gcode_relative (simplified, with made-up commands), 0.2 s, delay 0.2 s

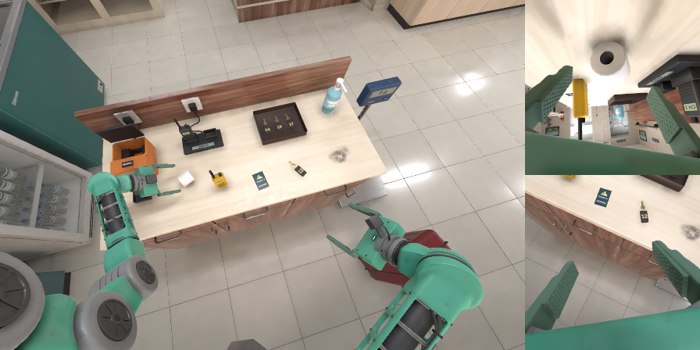R 457 -98 294, 16 62 -77, 98 0 20, 104. L 252 528 76, 67 -25 -70, 57 77 27, 104. Base. Camera 245 35 877, 30 23 -93, 61 -79 0

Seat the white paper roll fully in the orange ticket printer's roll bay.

T2 G91 G1 X4.1 Y-1.4 Z2.7 A5.4 B4.0 C-4.4 S104.0
